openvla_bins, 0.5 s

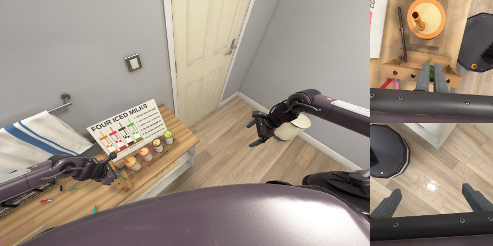R 352 67 665, -26 52 81, 17 -80 57, 110. L -357 274 661, 15 45 88, 70 58 -42, 7. Base. Camera 832, 0 -58 -82

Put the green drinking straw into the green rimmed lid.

128 128 128 128 128 128 255 129 116 112 128 128 128 9 128 128 128
